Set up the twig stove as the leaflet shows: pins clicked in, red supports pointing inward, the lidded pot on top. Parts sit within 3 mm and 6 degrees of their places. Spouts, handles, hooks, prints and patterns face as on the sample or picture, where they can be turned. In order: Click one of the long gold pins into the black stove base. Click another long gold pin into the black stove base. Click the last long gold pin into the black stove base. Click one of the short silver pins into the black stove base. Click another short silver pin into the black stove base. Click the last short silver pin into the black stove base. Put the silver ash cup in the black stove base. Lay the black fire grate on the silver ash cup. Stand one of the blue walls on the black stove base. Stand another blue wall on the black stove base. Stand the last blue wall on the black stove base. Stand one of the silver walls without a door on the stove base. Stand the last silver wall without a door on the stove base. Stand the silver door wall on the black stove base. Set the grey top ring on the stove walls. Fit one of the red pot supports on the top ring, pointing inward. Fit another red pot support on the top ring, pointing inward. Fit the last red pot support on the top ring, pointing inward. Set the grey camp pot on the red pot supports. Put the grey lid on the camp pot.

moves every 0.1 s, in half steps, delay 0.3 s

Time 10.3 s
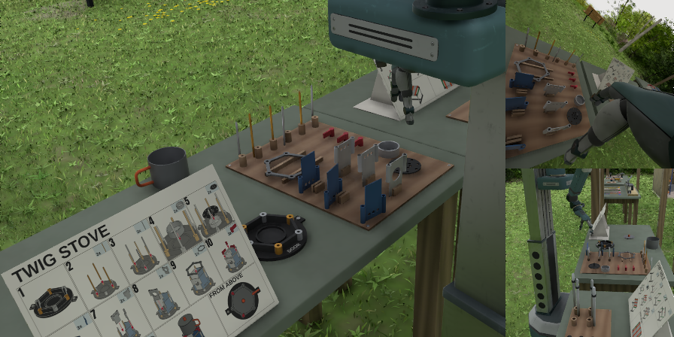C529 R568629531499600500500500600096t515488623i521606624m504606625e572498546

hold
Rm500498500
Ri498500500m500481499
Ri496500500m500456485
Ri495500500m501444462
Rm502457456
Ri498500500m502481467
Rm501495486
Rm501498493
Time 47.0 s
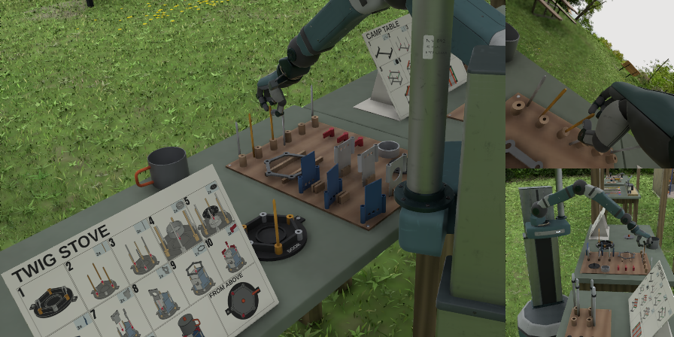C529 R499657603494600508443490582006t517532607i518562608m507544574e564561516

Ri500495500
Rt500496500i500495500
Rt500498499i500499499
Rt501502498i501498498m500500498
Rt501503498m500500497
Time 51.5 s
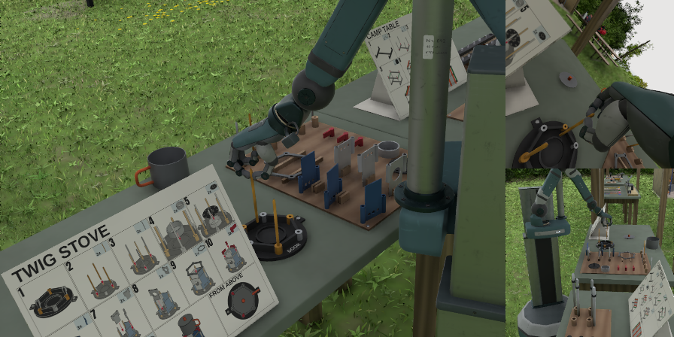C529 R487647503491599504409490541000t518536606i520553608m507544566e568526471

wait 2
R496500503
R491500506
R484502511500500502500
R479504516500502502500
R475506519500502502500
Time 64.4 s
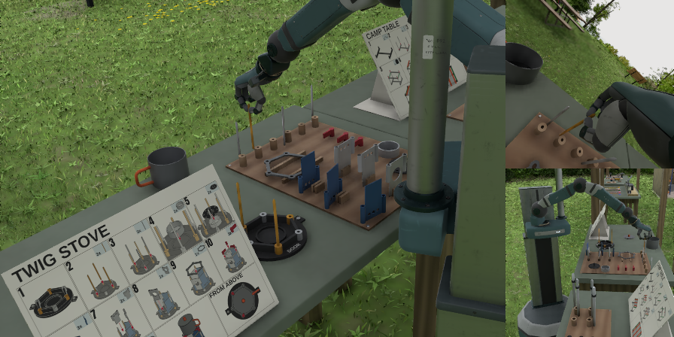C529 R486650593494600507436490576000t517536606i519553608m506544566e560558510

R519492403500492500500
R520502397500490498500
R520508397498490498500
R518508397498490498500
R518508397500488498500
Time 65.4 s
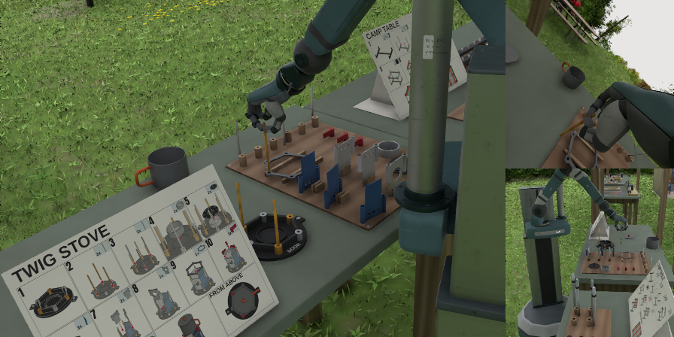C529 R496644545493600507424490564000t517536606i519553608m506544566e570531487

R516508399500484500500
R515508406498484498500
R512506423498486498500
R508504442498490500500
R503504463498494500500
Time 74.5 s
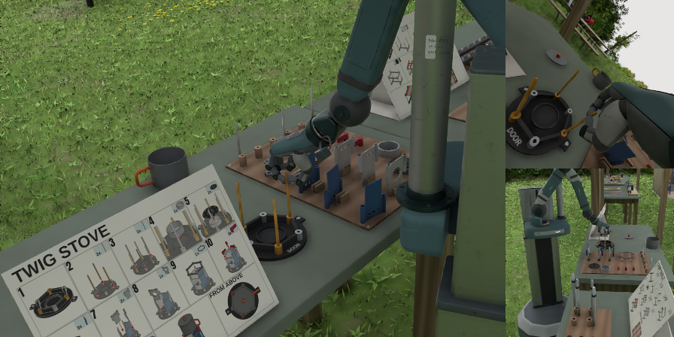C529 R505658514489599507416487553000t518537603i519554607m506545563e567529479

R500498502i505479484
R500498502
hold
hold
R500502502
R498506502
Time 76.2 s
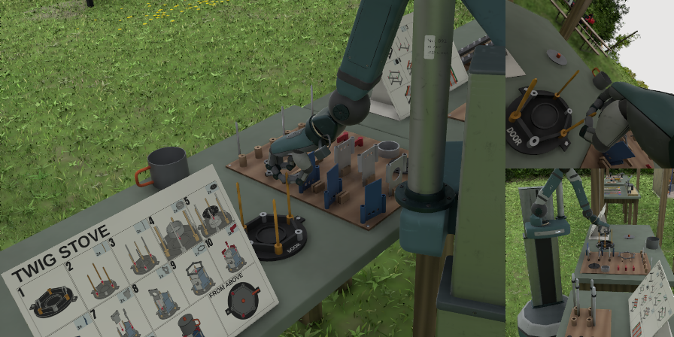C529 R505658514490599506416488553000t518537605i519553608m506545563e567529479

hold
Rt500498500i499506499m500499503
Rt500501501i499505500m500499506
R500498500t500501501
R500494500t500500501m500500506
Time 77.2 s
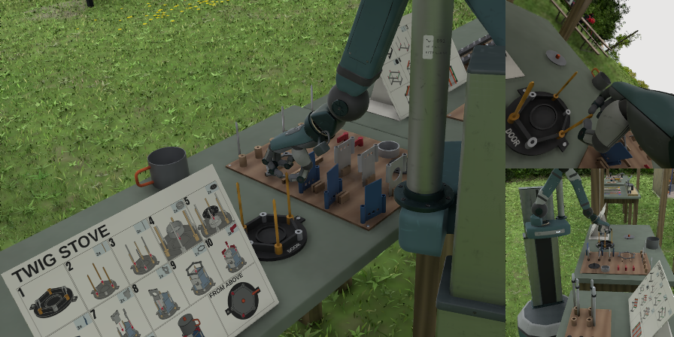C529 R505655514490599506416489553005t518533606i518562608m506544570e569528478

R521474584500518500500m500500502
R524490597500522500500m500500502
R527502605500522498500
R528506607500520498500
R530506606502520500500
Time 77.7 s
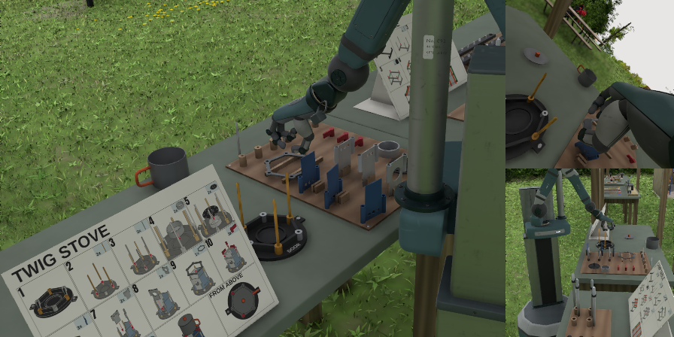C529 R508645528491599507423488562005t518532606i518562608m506543573e577524477

R530506606502520500500
R530508606500518500500
R530508606502518500500
R532508606502516500500
R530506606502516500500
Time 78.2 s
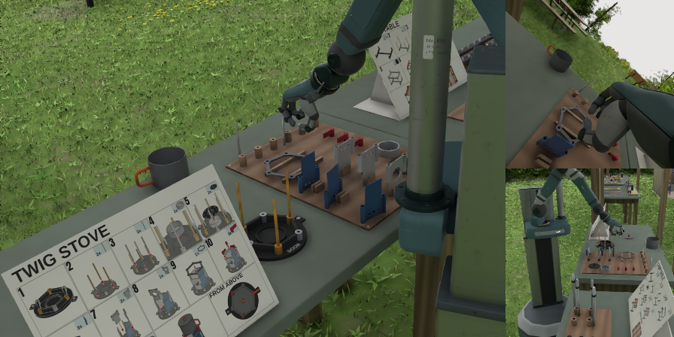C529 R515646556493599508436490576005t518532606i518562608m506543574e577529489

R529506604500516500500
R529508604500514500500
R529506604502514500500
R529506604502512500500
R529506604502512500500
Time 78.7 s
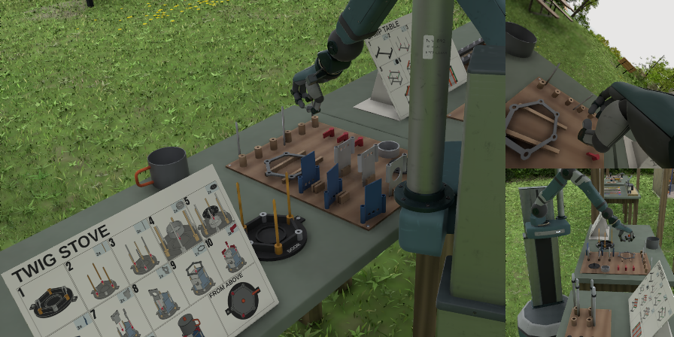C529 R522648585495600508448490585005t518532606i518562608m506543574e577537502

R529508604502512500500
R529508602502512500500
R527506603502510500500
R526506599502510500500
R525506593500510502500
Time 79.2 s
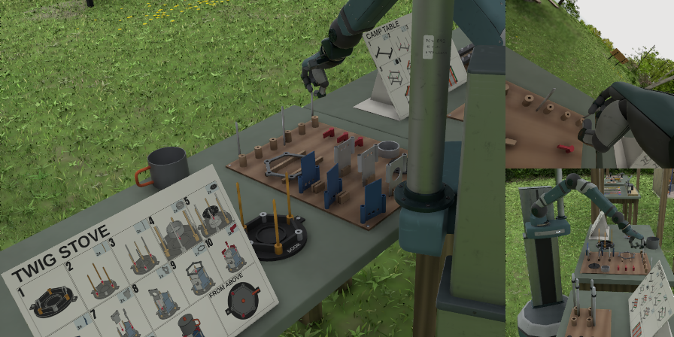C529 R529651613496600509458490590005t518532606i518562608m506543574e578550516

R520506578
R515504558502504500500
R510502535
R505500517
hold
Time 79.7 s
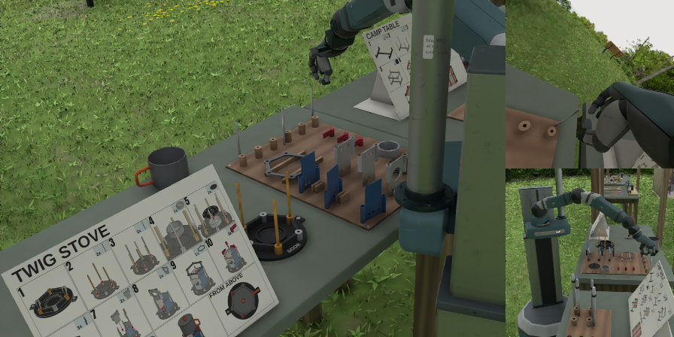C529 R535652637497600509465491593005t518532606i518562608m506543574e579571528

R500500502
hold
hold
hold
hold
hold
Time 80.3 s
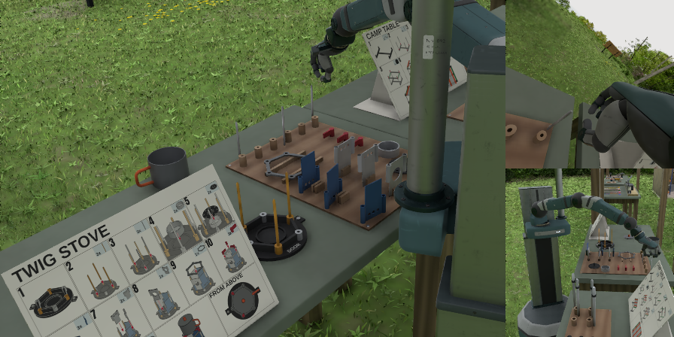C529 R536652641497600509466490594005t518532606i518562608m506543574e580577531

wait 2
R495502497
R489508494
R480516491500498500500
R474524489500496500500
R474526489500496500500
R480526489500496500500
R487520494
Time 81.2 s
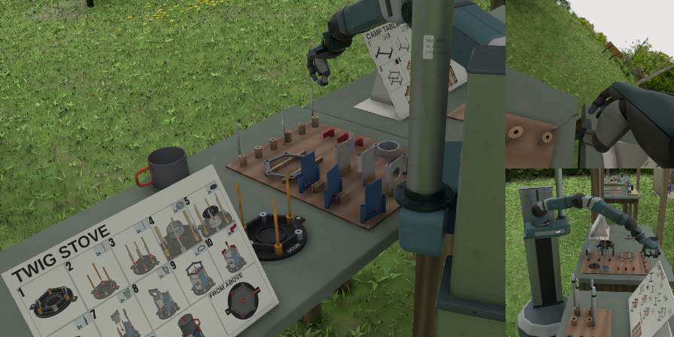C529 R533655640496600509465490593005t518532606i518562608m506543574e579578531

R493512497
hold
hold
hold
hold
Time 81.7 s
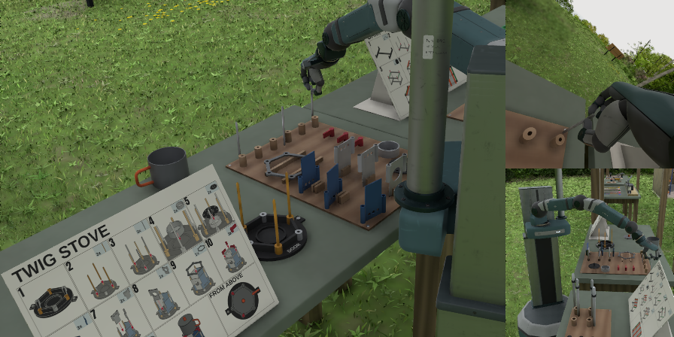C529 R529660638496600509463490592005t518532606i518562608m506543574e576581530

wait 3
Rt500505501i501495500
hold
Rt500504500i501494500
Ri500494500
Ri500495500
Rt500496499i500499499
Rt500499499i500499498m500500499
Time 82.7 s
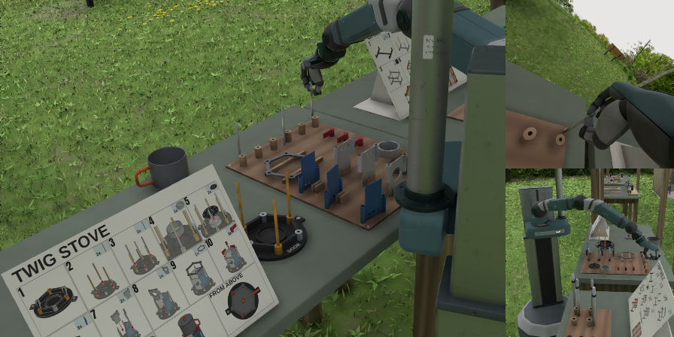C529 R529660638496600509463490592000t518537607i519557608m506543574e576581530

Rt500501498i500498498m500500497
Rt500503499i500497499
Rm500500497
Ri500497499m500500497
Rt500503500m500500497
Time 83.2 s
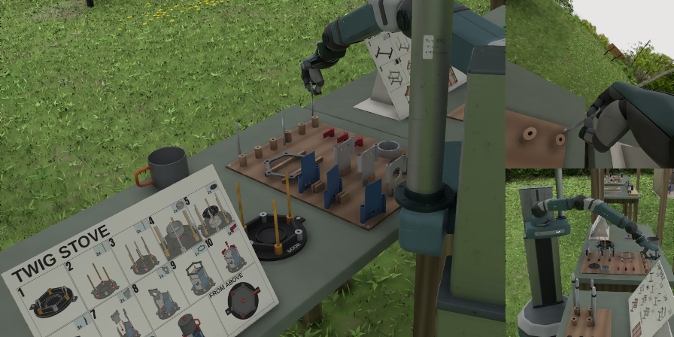C529 R529660638496600509463490592000t518536605i519554607m506544572e576581530

Rt500503499m500500497
Rm500500497
Rm500500497
Rt500501499i500499499m500500499
Rt500500501i500499500m500500502
Rt500498500i500502500m500500502
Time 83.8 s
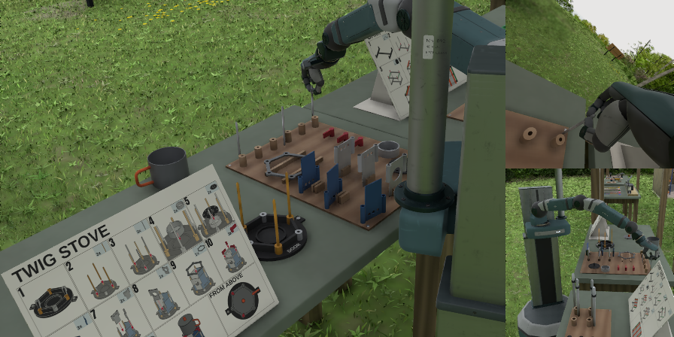C529 R529660638496600509463490592000t518536606i519553607m506544567e576581530

Rt500496500i499504500
Rt500494501i499509500m500500502
Rt500496500m500499503
Rt500499500i499505500m500499504
Rt500502500i500501500
Rm500500502
Rm500501502
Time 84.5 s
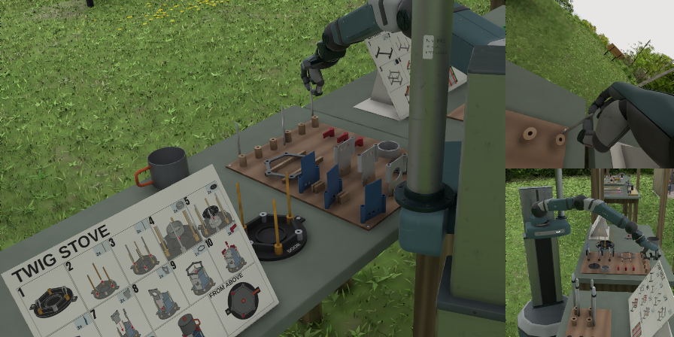C529 R529660638496600509463490592007t517531606i518561608m507543570e576581530

hold
Rm500501502
hold
hold
hold
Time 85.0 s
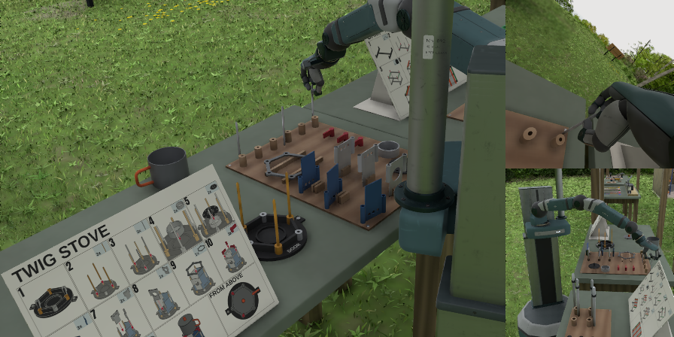C529 R529660638496600509463490592005t517532607i518562608m507543573e576581530

hold
R509500502
R515502503500502500500
R511500502
hold
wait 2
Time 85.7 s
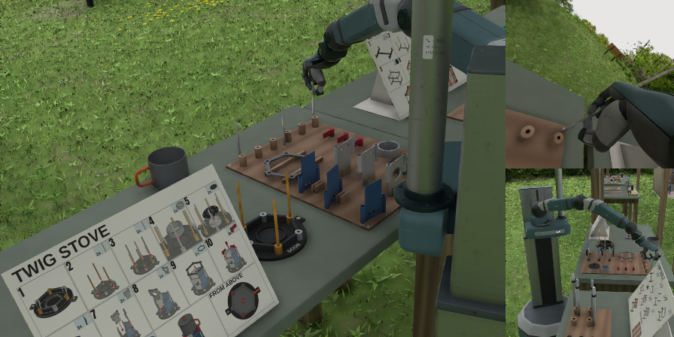C529 R531660638496600509463490593005t517533607i518562608m507544574e577581531

Rt500504500i500495500
hold
Ri500495500
Rt500502500i500495500
Ri500495500
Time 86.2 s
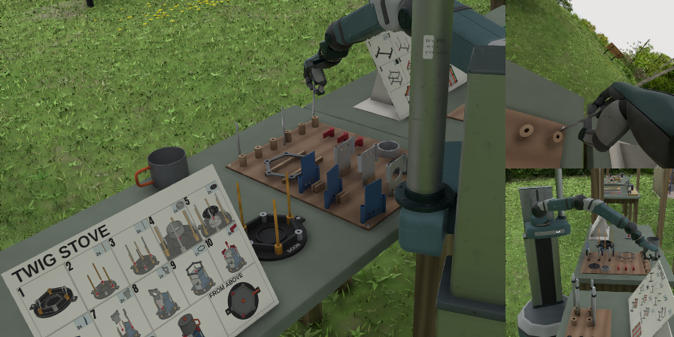C529 R531660638496600509464490593002t517534607i518560608m507544574e577581531

Rt500502500i501495500
Rt500498499i500499499
Rt501501498i501498498m500500498
Rm500500497
Rt500503499i500498499
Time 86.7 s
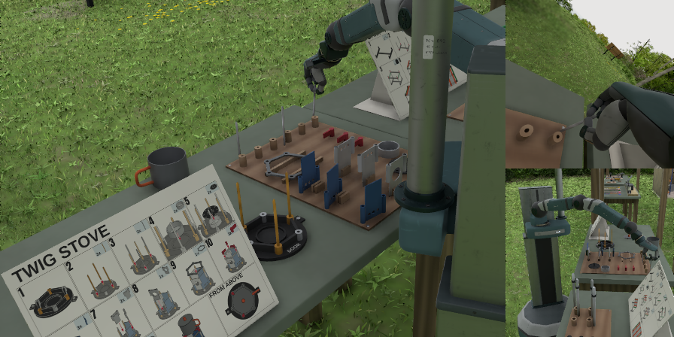C529 R531660638496600509464490593000t517537607i519553609m507544574e577581531

Rm500500497
Rt500502500m500500497
Rm500500497
hold
Rt500502499
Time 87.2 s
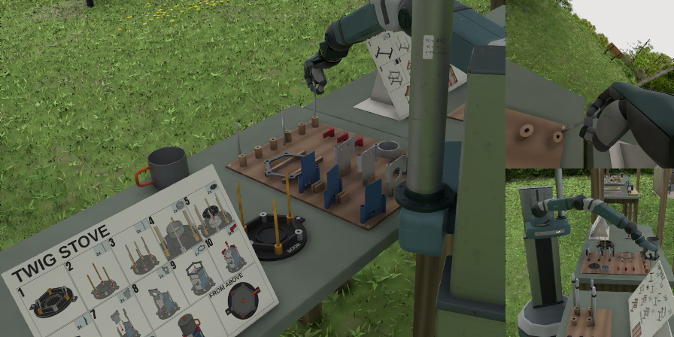C529 R531660638496600509464490593000t517537606i519553608m507544570e577581531

Rt500503499i500497499
R502494500t501505498i501495498m500500498
R502484500t501505497m500500497
R500468500t501506497i501494497
R499450496m500500497
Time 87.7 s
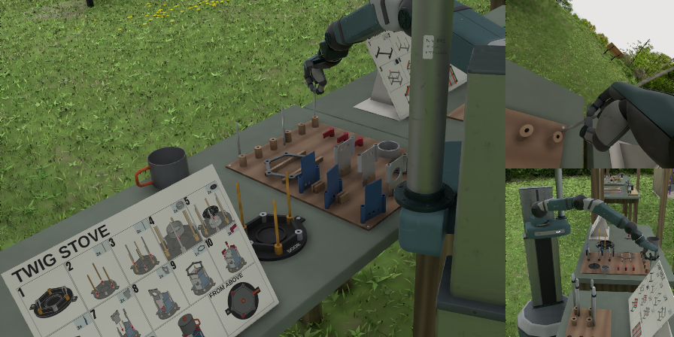C529 R531660638496600509464490593000t517537606i519553608m507544568e577581531

R495440483500498500500
R490438465500496500500m500501498
R480454437500492500500
R474474413500490498500m500501499
R472490401500488498500t500507496i501494496
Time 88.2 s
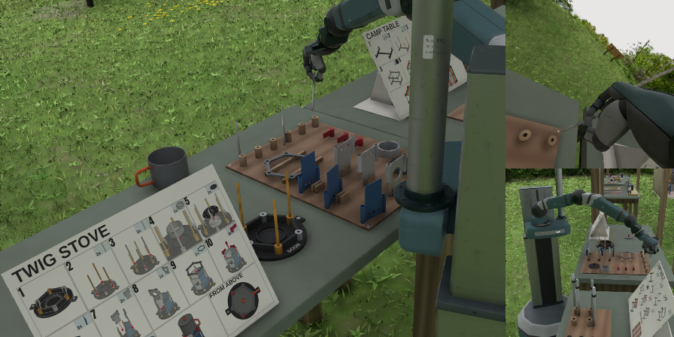C529 R530649636496599509463490592000t518537607i519553608m507544564e578573529

R469500398500488498500t501508496i502493496
R469504398500488498500t501509495i502491495
R469504396500486498500t501511494i502490494
R467504396500486498500t501512493i500490493
R467504396500486498500t502513492i501489492
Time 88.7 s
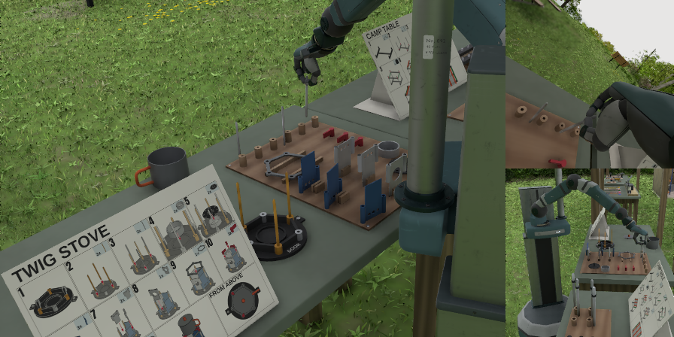C529 R523644611496599510453489588000t518537607i520553608m507545563e577551516

R467506396500484498500
R467506396500484498500
R467504396498484498500
R467504398498484498500
R467504396500482498500
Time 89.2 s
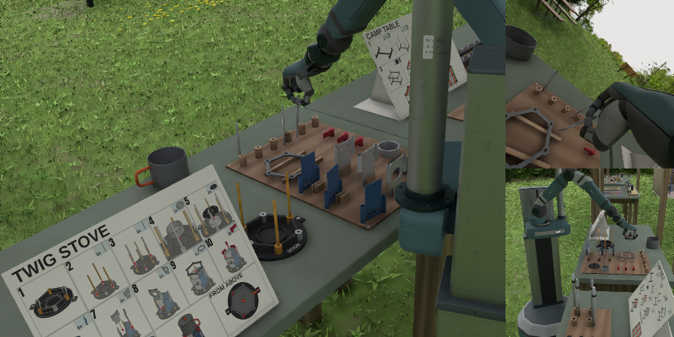C529 R515645583496599511441489580000t517537607i519553608m507545563e575539503

R467504396500480500500
R467504396500480500500
R466506394500480498500
R466504394500478498500
R467504396500478500500
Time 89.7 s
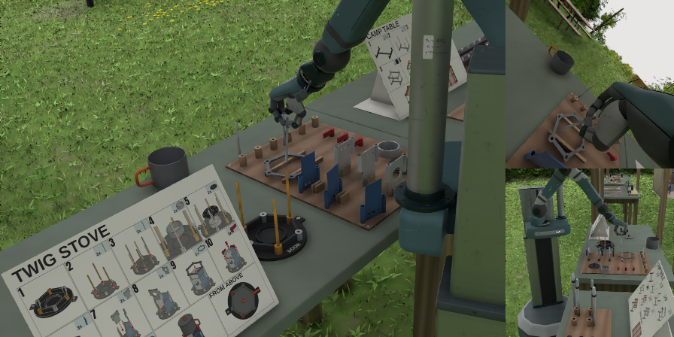C529 R507647556496599510428490569000t518537607i519553608m507545563e573532491

R466504394500478500500
R466504394500476500500
R466504394500476500500
R466506394500476498500
R467504396500476500500
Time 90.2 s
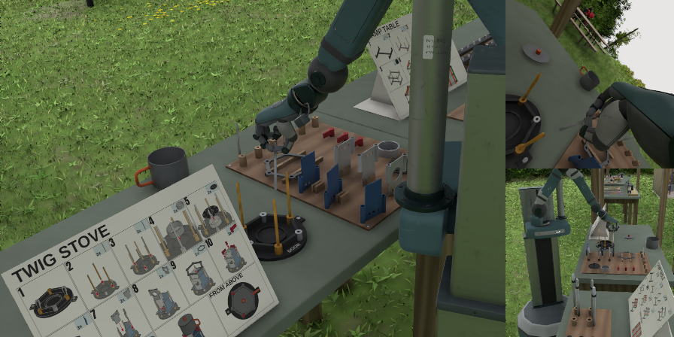C529 R499648528494599510416490553000t518537607i519553608m507545563e571528481

R470504402500478500500
R475504419500480500500
R481502438500486500500
R488502459498492500500t501511494i502490493
R494500477500496500500t501508496i502493496m500500499
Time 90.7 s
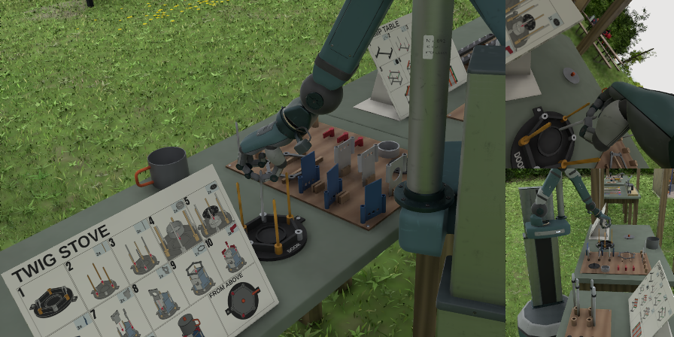C529 R490649500493599510406490531000t518537607i519553608m507545563e568526470

R496500489500498500500t500506497i501494497
Ri500494496
Rt501506497
hold
hold
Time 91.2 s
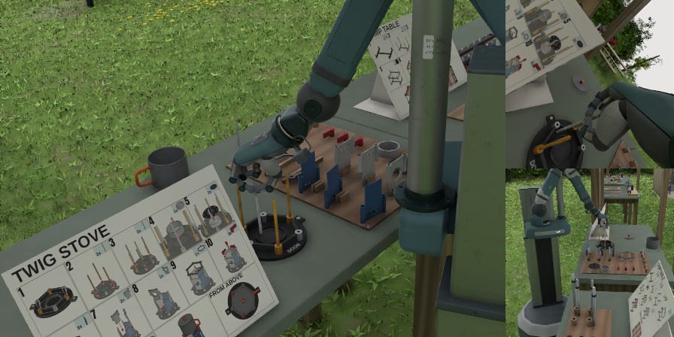C529 R489649494492599509404490527000t518537607i520553609m507545562e567526468

hold
hold
hold
hold
R500500500500498500500
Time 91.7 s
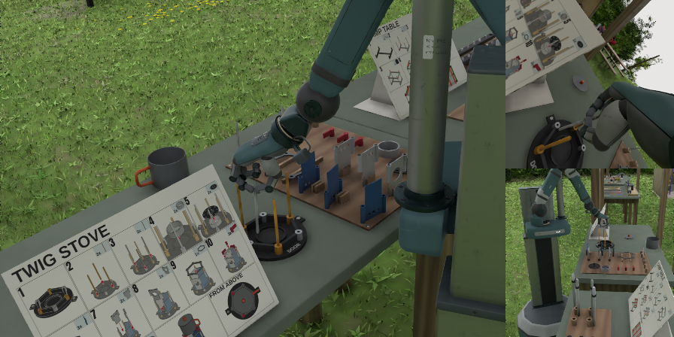C529 R488649494492599509404490527000t518537607i519553609m507545562e567526468

R496500499502498500500
R491500498504494499500
R489502496506492497500
R487502496506492497500
R485502495506490499500
R485506495506490499500
R485510495506490499500
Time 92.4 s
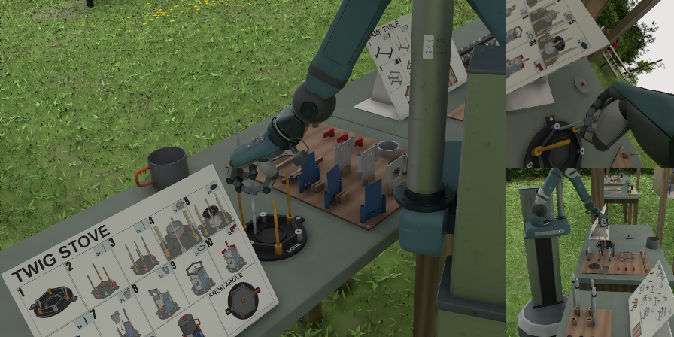C529 R487650494493599512403491522000t518537607i519553609m507545562e566527468

R489518496
R495522497502496500500
R498520498
R500516500
R500512500
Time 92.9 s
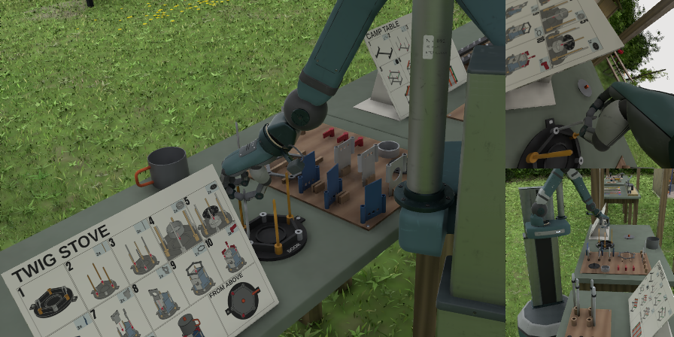C529 R483653493493598516401491515000t518537607i519553609m507545562e562529468

R500506500
hold
hold
R502502500
R500504500
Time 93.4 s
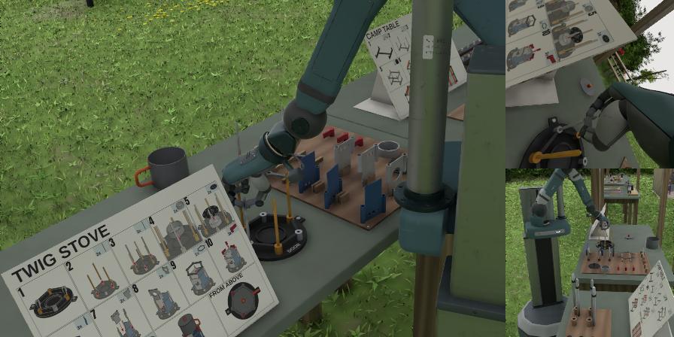C529 R483656493493598516401491514000t518537607i519553609m507545562e559531469

R500506500
R500508500
R502508500
R500506500
hold
hold
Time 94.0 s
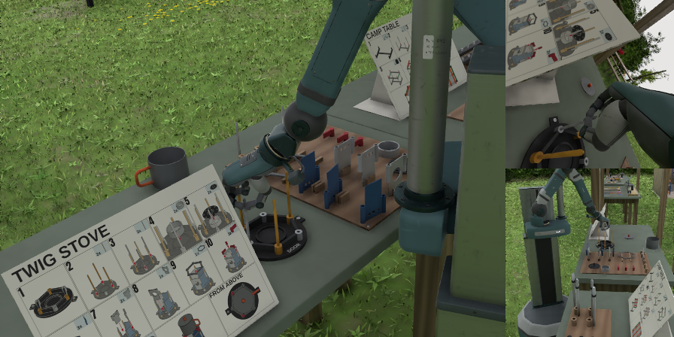C529 R483658493493598516401491514000t518537607i519553609m507545562e558532470

hold
R502502500t501508496i502492495m500500501
R502506500
R500510500t500509495i501491494
R500512500
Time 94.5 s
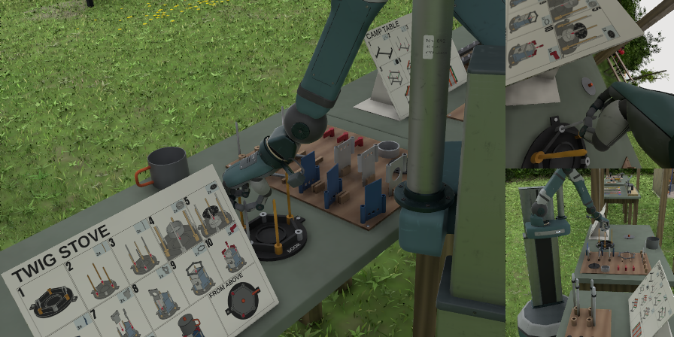C529 R483658493493598516401491514000t518537607i519553609m507545562e558533470

R500512500t501509496i499493496
R500508500t502510495i499492496
R502508500t502512493i499491494
Rt503514492i502488492
Rt504516490i503487490
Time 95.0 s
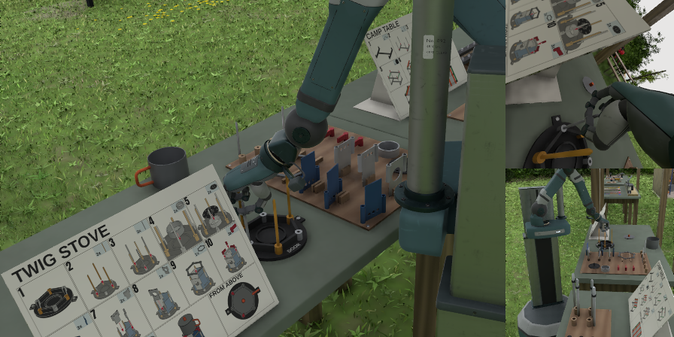C529 R483660493493598517401491514000t517540605i522549606m507545562e556534470

R500500500500500500500
Rt504517490i503486489
hold
hold
Ri503485489
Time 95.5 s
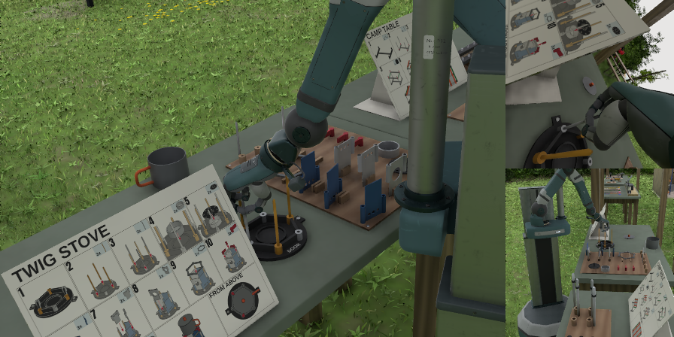C529 R483660493493598516401491514000t516540606i520549607m507545563e556534470

Rt504516490i503486489
Rt503509494i502493494m500500502
Rt501499499i499505499m499499507
Rt501493501i498512501
Rt501492501
Ri499508501m500500505
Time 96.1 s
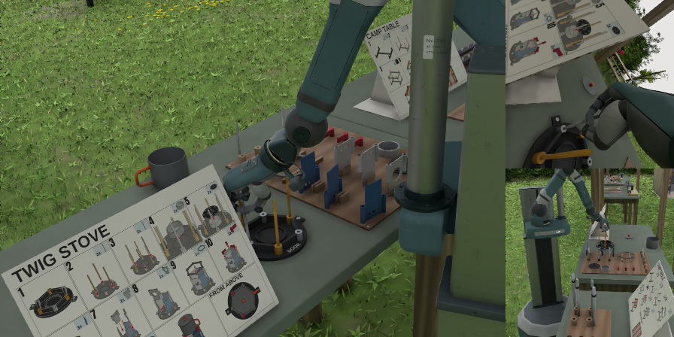C529 R483660493493598517401490514000t516540606i519549607m507545563e556534470

Rm500500506
Rm500500506
Rm500500507
Rm500501508
Rm500501509
